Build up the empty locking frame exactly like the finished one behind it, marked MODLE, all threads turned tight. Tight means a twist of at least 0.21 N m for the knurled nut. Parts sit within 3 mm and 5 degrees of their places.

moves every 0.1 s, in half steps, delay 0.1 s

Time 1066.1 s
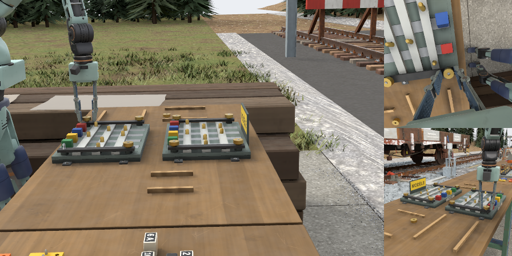C513 R402591695500600500403500477037e371447732

R499500502502380501500
R498500499502380501500
R499502497502380501500
R499502502501380503500
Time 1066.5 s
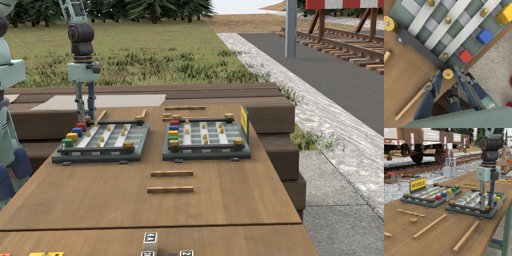C513 R402591695500600500458500409037e367445723

R499500502501382503500
R500500500502382501500
R498500499502380501500
R500502500502380501500
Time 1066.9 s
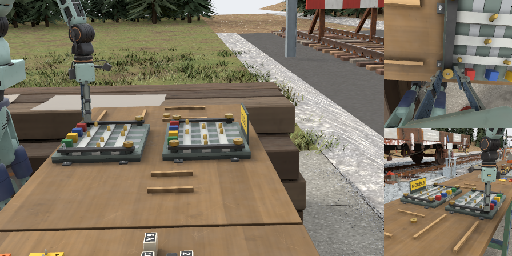C513 R402591695500600500544500410037e364444714

R499502502502382501500e488502468
R499502502502380501500
R497500501502380501500
R498500499502380501500
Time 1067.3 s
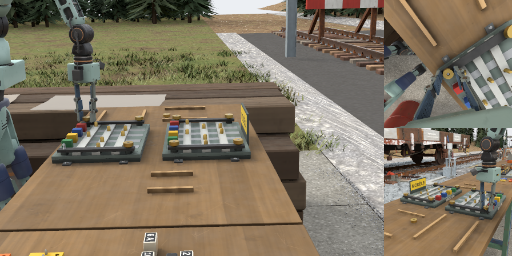C513 R402591696500600500598500479037e361444707

R500502500502382501500
R500502500502382501483
R500500500502418501500
R500500500501466498500
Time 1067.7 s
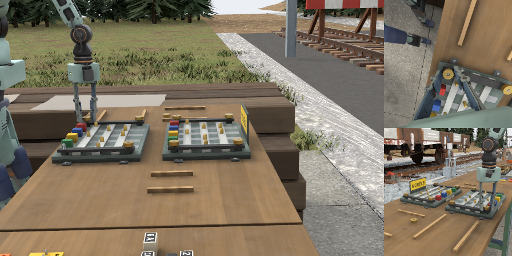C513 R402591695500600500580500560034e357446698

R499500502500492500500
hold
hold
R499500502500502500500
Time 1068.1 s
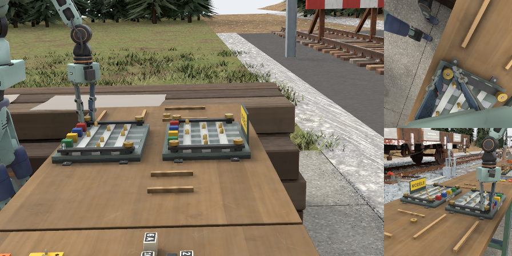C513 R402591695500600500575500566028e357446696

R499500502500536500500
R500500500500584500500
R500500500498614499500
R500498500498620499500
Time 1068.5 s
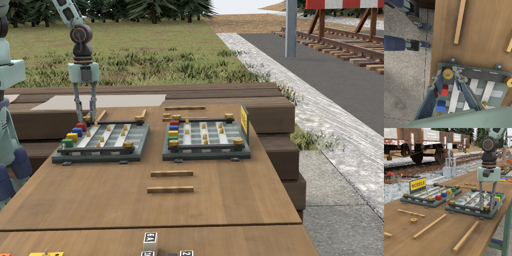C513 R402591695500600500595500531028e358446699

R500498500498620499500
R500498500498620499500
R500498500498618499500
R500498500498622499500e517498548
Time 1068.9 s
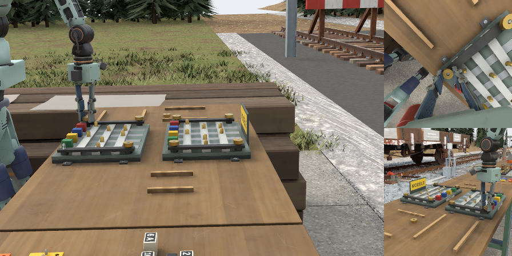C513 R402591695500600501584501445028e361445707

R500496500496620498500
R500496500496620500500
R500496500498616499500
R500496500498620499500
